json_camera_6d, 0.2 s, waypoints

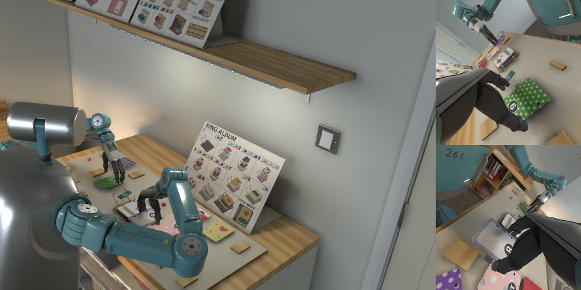R -235 243 1552, -8 89 44, -68 -37 63, 73, tips 15 4 124, 21 91 125, 4 92 125. L -430 121 1832, -7 90 44, -67 -37 64, 88, tips 15 5 124, 21 -98 126, 4 -98 126. Base. Camera 1005, 8 -89 -44
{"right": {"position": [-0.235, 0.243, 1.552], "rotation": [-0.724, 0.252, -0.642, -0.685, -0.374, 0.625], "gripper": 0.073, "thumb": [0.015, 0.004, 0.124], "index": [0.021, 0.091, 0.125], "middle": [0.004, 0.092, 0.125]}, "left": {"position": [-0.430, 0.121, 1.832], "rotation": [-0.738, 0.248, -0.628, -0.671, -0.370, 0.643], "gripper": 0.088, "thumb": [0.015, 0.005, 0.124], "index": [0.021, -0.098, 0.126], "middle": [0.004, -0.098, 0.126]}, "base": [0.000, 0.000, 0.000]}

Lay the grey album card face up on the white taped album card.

{"right": {"position": [-0.282, 0.197, 1.625], "rotation": [-0.741, 0.240, -0.628, -0.666, -0.384, 0.639], "gripper": 0.059, "thumb": [0.015, 0.010, 0.124], "index": [0.021, 0.088, 0.126], "middle": [0.004, 0.089, 0.125]}, "left": {"position": [-0.429, 0.121, 1.831], "rotation": [-0.738, 0.248, -0.628, -0.671, -0.368, 0.643], "gripper": 0.088, "thumb": [0.015, 0.005, 0.124], "index": [0.021, -0.098, 0.126], "middle": [0.004, -0.099, 0.126]}, "base": [0.000, 0.000, 0.000]}
